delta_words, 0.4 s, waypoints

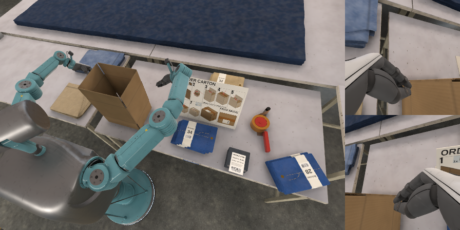R -163 759 642, -89 45 -7, 29 68 68, 0, tips 15 41 124, 22 51 125, 4 50 124. L -630 824 801, 66 45 -60, -18 -68 -71, 0, tips 15 -41 123, 22 -51 125, 4 -49 125. Base. Camera 1850, -9 87 49, 99 11 0

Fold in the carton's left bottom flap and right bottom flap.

R left 4 near 2 tipaway 4 ccw 2 tipright 1 open 1t501503500i499497499m500500500 L right 1 up 4 near 4 tipaway 4 cw 2 tipright 2t501497500i499503499m500501499 B500500500
